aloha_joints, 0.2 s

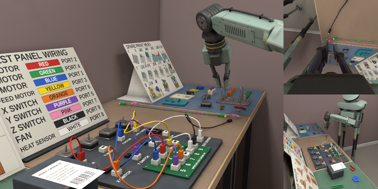R joints -44 107 70 111 -139 -92 -128, 542 -178 1004, -36 -28 -89, 78 -62 -12, 15. Torso joints 600. Base. Camera 1065 800 1199, -23 -95 -22, -97 23 0
[-0.771, 1.863, 1.215, 1.936, -2.426, -1.602, -2.241, 0.13, 0.600, 0.000, 0.000, 0.000]

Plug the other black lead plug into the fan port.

[-0.751, 1.830, 1.219, 1.935, -2.436, -1.591, -2.344, 0.13, 0.600, 0.000, 0.000, 0.000]
